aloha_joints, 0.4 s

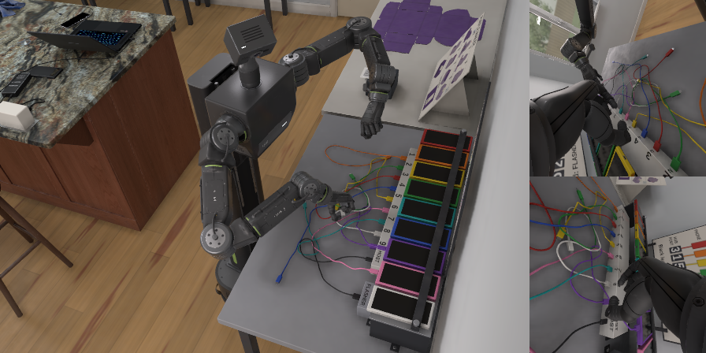R joints 46 53 -53 131 53 -65 -11, 455 -119 119, 39 -13 -91, 32 95 1, 13, tips 14 22 91, 14 57 92, 5 37 62, -8 34 55, -18 33 50. L joints 98 76 -94 130 112 -54 -59, 401 180 196, 34 -6 -94, 18 98 0, 15, tips 14 -20 91, 14 -59 92, 6 -37 62, -8 -34 56, -17 -33 50. Torso joints 742. Base. Camera 957 -1023 1370, -47 53 -71, 81 57 -11
[1.713, 1.331, -1.635, 2.266, 1.953, -0.939, -1.030, 0.19, 0.014, -0.020, 0.091, 0.014, -0.059, 0.092, 0.006, -0.037, 0.062, -0.008, -0.034, 0.056, -0.017, -0.033, 0.050, 0.810, 0.934, -0.924, 2.293, 0.920, -1.142, -0.188, 0.16, 0.014, 0.022, 0.091, 0.014, 0.057, 0.092, 0.005, 0.037, 0.062, -0.008, 0.034, 0.055, -0.018, 0.033, 0.050, 0.742, 0.000, 0.000, 0.000]

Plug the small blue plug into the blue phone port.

[1.714, 1.330, -1.634, 2.266, 1.952, -0.940, -1.028, 0.19, 0.014, -0.020, 0.091, 0.014, -0.059, 0.091, 0.006, -0.037, 0.062, -0.008, -0.034, 0.055, -0.018, -0.033, 0.050, 0.651, 1.320, -0.808, 2.303, 0.929, -1.005, 0.174, 0.16, 0.014, 0.021, 0.090, 0.014, 0.058, 0.092, 0.005, 0.036, 0.062, -0.008, 0.034, 0.055, -0.018, 0.033, 0.050, 0.742, 0.000, 0.000, 0.000]
